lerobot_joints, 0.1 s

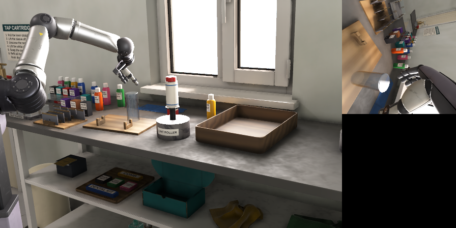R joints 134 1 -66 97 -85 67 36, 479 -467 189, 29 -42 -86, 82 58 0, 70, tips 12 -2 105, 17 80 105, 3 81 105, -11 81 102. Torso joints 730. Base. Camera -1156 -516 509, 96 -7 -28, -8 -100 -4
{"j1.pos": 134.5, "j2.pos": 0.7, "j3.pos": -66.1, "j4.pos": 96.8, "j5.pos": -85.0, "j6.pos": 67.3, "j7.pos": 35.7, "grip.pos": 87, "thumb_x.pos": 12.3, "thumb_y.pos": -2.4, "thumb_z.pos": 104.6, "index_x.pos": 17.5, "index_y.pos": 80.2, "index_z.pos": 105.2, "middle_x.pos": 3.2, "middle_y.pos": 80.8, "middle_z.pos": 105.2, "ring_x.pos": -10.6, "ring_y.pos": 80.6, "ring_z.pos": 102.4, "t1.pos": 729.7, "forward.pos": 0.0, "left.pos": 0.0, "turn_left.pos": 0.0}

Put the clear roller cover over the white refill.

{"j1.pos": 131.0, "j2.pos": 0.8, "j3.pos": -61.3, "j4.pos": 96.4, "j5.pos": -81.1, "j6.pos": 65.3, "j7.pos": 32.0, "grip.pos": 88, "thumb_x.pos": 12.8, "thumb_y.pos": -2.7, "thumb_z.pos": 104.3, "index_x.pos": 17.5, "index_y.pos": 80.3, "index_z.pos": 105.2, "middle_x.pos": 3.2, "middle_y.pos": 80.9, "middle_z.pos": 105.2, "ring_x.pos": -10.5, "ring_y.pos": 80.2, "ring_z.pos": 102.3, "t1.pos": 729.7, "forward.pos": -0.1, "left.pos": -0.2, "turn_left.pos": 0.0}
